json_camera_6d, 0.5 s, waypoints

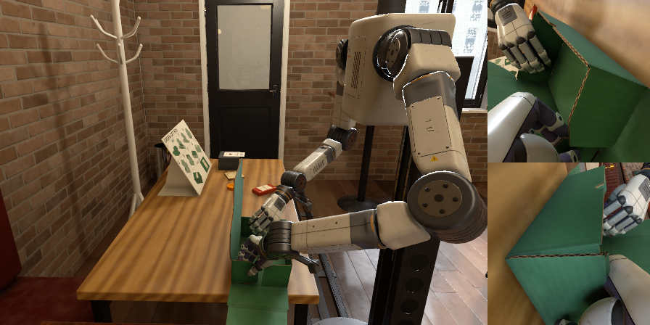R 46 236 1093, -69 69 23, -10 22 -97, 4, tips 15 35 124, 22 53 124, 4 55 124, -12 57 121, -26 58 109. L 20 297 872, -51 78 37, -17 33 -93, 0, tips 15 -43 123, 20 -55 125, 4 -54 125, -13 -52 122, -28 -52 109. Base. Camera 1413, 0 -95 -33
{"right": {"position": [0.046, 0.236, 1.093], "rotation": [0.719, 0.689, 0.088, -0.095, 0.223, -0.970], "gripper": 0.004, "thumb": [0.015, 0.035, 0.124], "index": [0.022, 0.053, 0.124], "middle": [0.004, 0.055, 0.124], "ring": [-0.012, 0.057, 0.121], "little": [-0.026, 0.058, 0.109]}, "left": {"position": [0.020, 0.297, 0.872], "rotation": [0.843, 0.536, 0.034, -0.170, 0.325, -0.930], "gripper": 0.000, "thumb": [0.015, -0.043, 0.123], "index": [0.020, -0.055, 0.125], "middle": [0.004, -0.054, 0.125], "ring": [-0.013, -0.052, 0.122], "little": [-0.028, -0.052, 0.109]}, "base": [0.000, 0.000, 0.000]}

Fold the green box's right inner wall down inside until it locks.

{"right": {"position": [0.042, 0.243, 1.098], "rotation": [0.693, 0.714, 0.097, -0.089, 0.219, -0.972], "gripper": 0.000, "thumb": [0.018, 0.065, 0.110], "index": [0.020, 0.042, 0.119], "middle": [0.004, 0.050, 0.121], "ring": [-0.012, 0.053, 0.120], "little": [-0.027, 0.054, 0.109]}, "left": {"position": [0.019, 0.300, 0.872], "rotation": [0.842, 0.538, 0.034, -0.168, 0.323, -0.931], "gripper": 0.000, "thumb": [0.018, -0.066, 0.112], "index": [0.019, -0.036, 0.116], "middle": [0.004, -0.050, 0.123], "ring": [-0.013, -0.049, 0.120], "little": [-0.028, -0.052, 0.109]}, "base": [0.000, 0.000, 0.000]}
